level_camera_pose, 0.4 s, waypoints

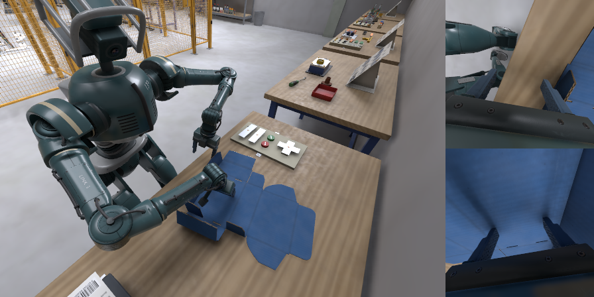R 30 679 501, 17 90 39, -92 0 39, 84. L -60 656 686, -16 99 -2, 90 14 -41, 84. Base. Camera 697, 3 67 74, 100 -5 0
R507670375517590539408500539084 L485664422484599498590514459084 B500500500

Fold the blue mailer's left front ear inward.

R507672375518591537408502540084 L497666414495599490591500459084 B499500500
